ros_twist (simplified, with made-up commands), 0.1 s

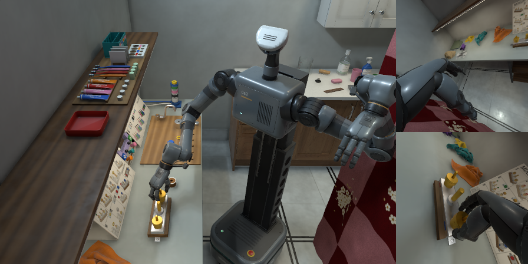R 561 -189 83, 0 0 -100, 100 9 0, 49, tips 17 14 124, 27 79 125, 6 79 124, -13 41 61. L 266 441 545, 0 0 -100, -100 0 0, 96, tips 17 13 122, 29 -106 123, 6 -107 125, -18 -107 121. Base. Camera 1125 593 1158, -58 -56 -60, -69 72 0

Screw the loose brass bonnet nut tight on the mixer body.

right_twist: {linear: {x: 0.004, y: -0.001, z: -0.001}, angular: {x: 0.02, y: -0.07, z: 1.97}}
right_gripper: {position: 0.048}
right_thumb: {thumb_x: 0.000, thumb_y: 0.000, thumb_z: 0.000}
right_index: {index_x: 0.000, index_y: 0.000, index_z: 0.000}
right_middle: {middle_x: 0.000, middle_y: 0.000, middle_z: 0.000}
right_ring: {ring_x: 0.002, ring_y: -0.003, ring_z: 0.015}
left_twist: {linear: {x: 0.000, y: 0.000, z: 0.000}, angular: {x: 0.00, y: 0.00, z: 0.00}}
left_gripper: {position: 0.096}
left_thumb: {thumb_x: 0.000, thumb_y: 0.000, thumb_z: 0.000}
left_index: {index_x: 0.000, index_y: 0.000, index_z: 0.000}
left_middle: {middle_x: 0.000, middle_y: 0.000, middle_z: 0.000}
left_ring: {ring_x: 0.000, ring_y: 0.000, ring_z: 0.000}
cmd_vel: {linear: {x: 0.000, y: 0.000}, angular: {z: 0.00}}
